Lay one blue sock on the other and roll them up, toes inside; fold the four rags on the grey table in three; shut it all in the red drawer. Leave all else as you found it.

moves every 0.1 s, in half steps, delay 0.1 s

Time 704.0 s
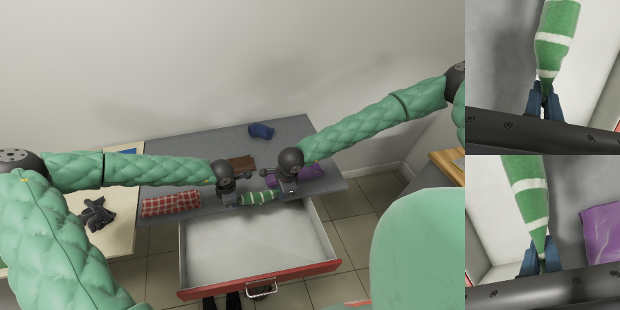C549 R536710375491600499483500599010e652599388 L491710368514599502517500401006e386590319

R534512468 L534512468
R534514468 L534514468
R534512468e518508491 L534514468
R534514468 L535514467
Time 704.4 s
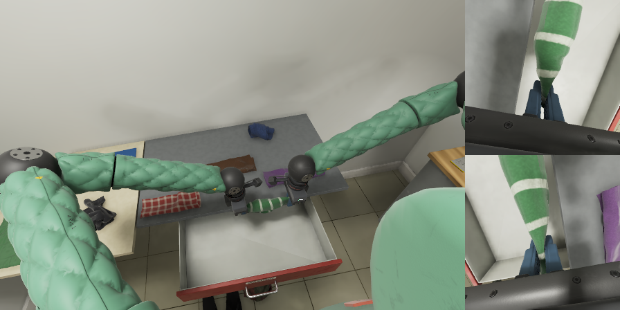C549 R543714369491600498483500599010e659602385 L499714361514599502517500401006e389593323

R534512468 L534512468e522520522
R535514469 L534514468e523518523
R527520475 L527520475502500499500
R513530484 L513530487
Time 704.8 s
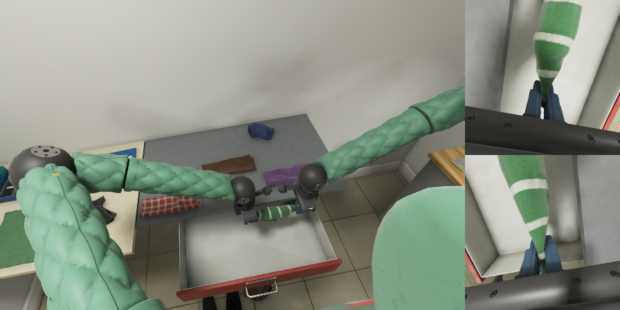C549 R551717362491600498483500599010e665604382 L506717355514599502516500401006e394597327

R504534492 L506534491
R504534492 L504536492
R506534491 L506536491e515528512
R508534490e489522502 L506534491
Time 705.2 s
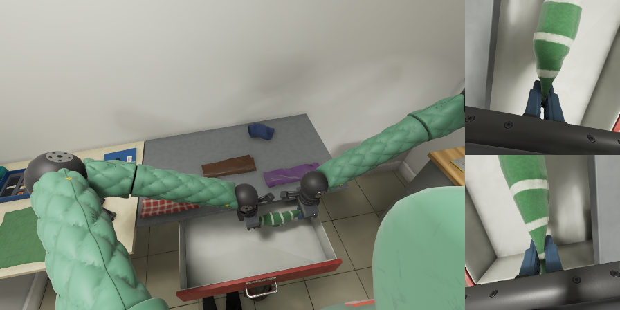C549 R553725361491600498483500599010e666609382 L508725353514599502517500401006e395604329

R506536494e486520504 L504534492
R501536497e494534499 L502536496
R498538497e503554491 L498540497
R499538498e502548492 L499538498
